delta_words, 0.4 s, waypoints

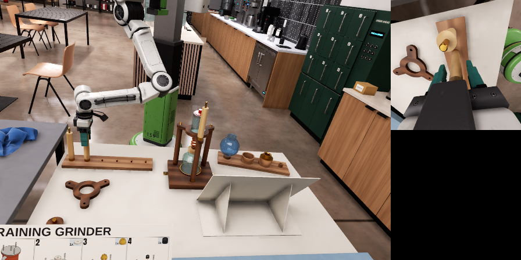R -415 686 1056, 0 100 -1, -15 1 99, 50. Base. Camera 818, 7 47 88, 99 -15 0

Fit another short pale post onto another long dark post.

R right 1 tipaway 0 close 49
